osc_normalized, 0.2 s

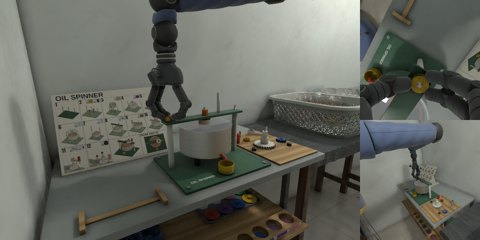R 818 35 185, 0 1 -100, 99 12 0, 19, tips 0 -24 159, 15 17 160, -15 18 160. Base. Camera 348 505 353, 65 -72 -25, -75 -66 -4

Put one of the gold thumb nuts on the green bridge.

[-0.005, -0.004, 0.025, 0.000, 0.004, 0.081, 0.68, 0.000, -0.019, 0.001, 0.000, 0.020, 0.001, 0.000, 0.019, 0.000, 0.000, 0.000, 0.000]
